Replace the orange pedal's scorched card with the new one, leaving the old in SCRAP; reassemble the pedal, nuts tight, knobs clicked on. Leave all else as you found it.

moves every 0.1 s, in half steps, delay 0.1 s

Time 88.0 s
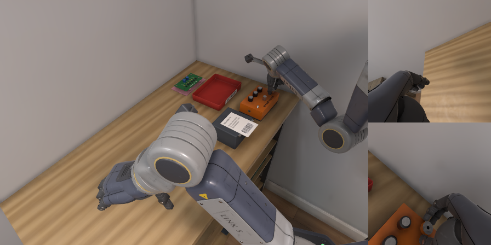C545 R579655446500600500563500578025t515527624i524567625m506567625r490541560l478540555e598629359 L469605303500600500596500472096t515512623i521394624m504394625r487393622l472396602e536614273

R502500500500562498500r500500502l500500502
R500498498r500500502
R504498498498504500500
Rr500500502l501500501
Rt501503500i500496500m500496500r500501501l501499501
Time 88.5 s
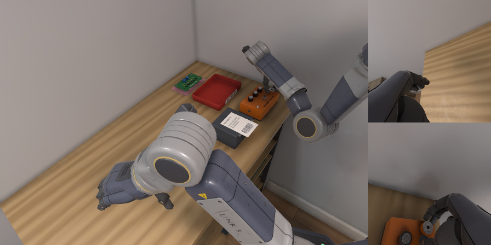C545 R579655446501600500591499541027t514526624i524567625m506568625r490539565l478540558e584625365 L469605303500600500596500472096t515512623i521394624m504394625r487393622l472396602e536614273

Rt501504500i500495500m500495500
R500500498500496500500t500504500
R502500498500492500500t500503499m500499499
R502498498500484502500t501509498i499495498m500496498r500500498l500501498
R502498498500456502500t501515495i499492497m500493497r500500497l501500497
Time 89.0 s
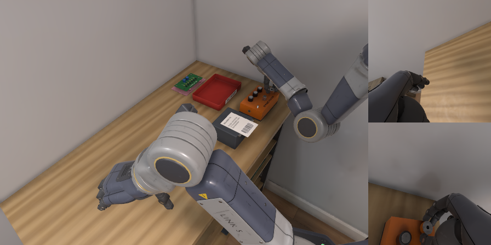C545 R579655446501600500590499544020t515529624i524564626m506564625r490540566l479539559e585626365 L469605303500600500596500472096t515512623i521394624m504394625r487393622l472396602e536614273

R502498498500424500500r500500497l501500497
R502498498500406500500t501515496i499491498m500493498r500500497l501500497
R502498498500404500500r500500497
R502498498500404502500r500500497l500500498
R502498498500404502500t501513496i498491497r500500497l500500498
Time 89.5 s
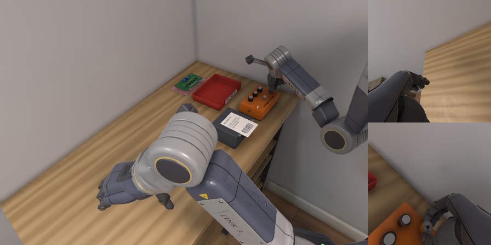C545 R579655446501600500542500591017t515532624i524564626m507562625r490540561l479539555e604630357 L470605303500600500596500472096t515512623i521394624m504394625r487393622l472396602e536614273

R502498498500408500500t501511497i498493498m499495498l500500498
R502498498500410500500t501508497i499494498m499496498r500501498l500501498
R502498498500414500500t501508498
R502498498500416502500t500508498r500501499l500501499
R502498498500412502500t500512496i499492497m500495498r499501499l500501499
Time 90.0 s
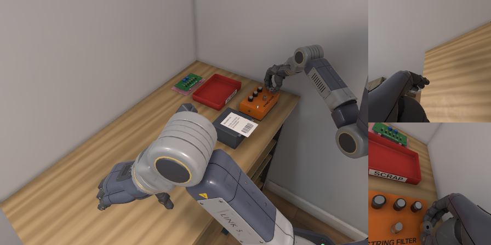C545 R579655446501600500459501591017t516531624i524564625m506562625r490541558l479540552e610630353 L469605303500600500596500472096t515512623i521394624m504394625r487393622l472396602e536614273

R502500498500408500500t500514496i498491497m500494498
R500498498500422500500i498490498r500501499l500501499
R500496498500458500500t501515496i498490498m500493498r500501499
Rt501515495r500502499
Rt501513496i499493497m500496498
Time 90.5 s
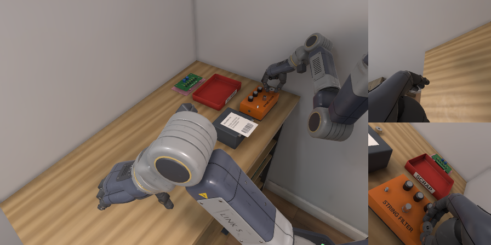C545 R579655447500600500411500545017t515531624i523563626m506561625r490542556l478542551e595628367 L469605304500600500596500472096t515512623i521394624m504394625r487393622l472396602e536614273

Rt500510497i500494498m501497499
Rt500507498i500495498m501498499
Rt500505498i499496499m500498499
R502498498500504500500t500502500i499499500m499499500
R502498496502514500500t501500500i500501500m499500500
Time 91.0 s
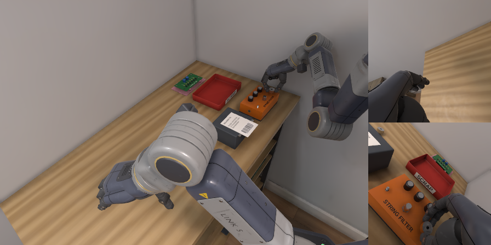C545 R579655447500600500411501545018t515530624i524563625m506562625r490543556l478542551e595628367 L470605303500600500596500472096t515512623i521394624m504394625r487393622l472396602e536614273

R502498496502544500500t500499500i500502500m500502500
R502500496500574500500t501498500i500503500m500503500
R502498498500586500500t501498500i500503500m500503500
R502498498502586500500
R500498498502586502500
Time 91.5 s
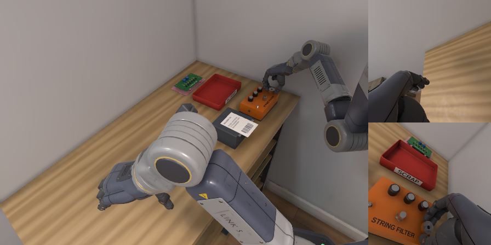C545 R579655446501600499441501581024t515528624i524567626m506566626r490543556l478542551e606630355 L470605303500600500596500472096t515512623i521394624m504394625r487393622l472396602e536614273

R500498500500588502500r500499501l500500501
R500498500500590502500m500501500r500498503l500499503
R500500500500594500500r500497504
R500500500500596500500m501501500r500499506l501498505
R500498500502598500500r500499505l500500503
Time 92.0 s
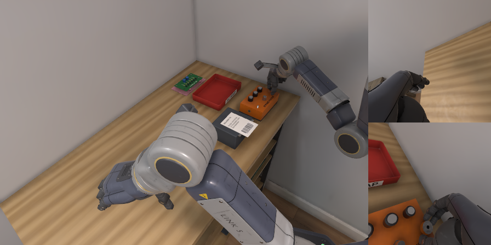C545 R579655446500600500521500598026t515527624i524567625m506567625r490541559l478541553e609630354 L469605303500600500596500472096t515512623i521394624m504394625r487393622l472396602e536614273

R502498498500598500500r500499503l500501503
R502498498500598500500r500500502l500500502
R502498500500582500500r500500502
R502498500498544500500r500500502
Rl501500501
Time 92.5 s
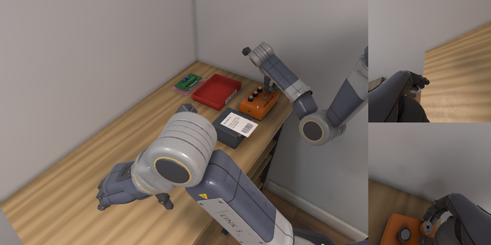C545 R579655446500600501588499547026t515527624i524567625m507568626r490540564l478540558e586626364 L469605303500600500596500472096t515512623i521394624m504394625r487393622l472396602e536614273

R504500498500502500500
Rl500500501
Rl500499501
Rt500502500i500497500m500497500
R500498498500498500500t500505499i500497499m500497499
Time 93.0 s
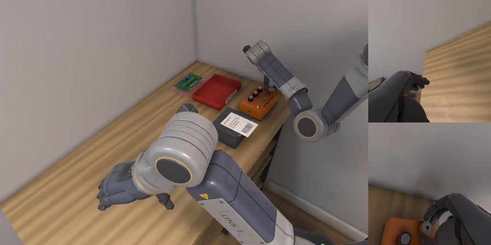C545 R579655446500600500591500541026t515527624i524567625m507568626r490540566l478540559e585626365 L470605303500600500596500472096t515512623i521394624m504394625r487393622l472396602e536614273

R502498498500496500500t500501500i500498500m500498500
R502498498500490500500t500502500i500498500m500498500
R502498498500474500500t500507498i499495499m500496499r500501498l500500499
R502500498500442500500t501514496i499493498m499493497r500500497l501500497
R502500498500416500500t501515496i499492498m499493497r500500497
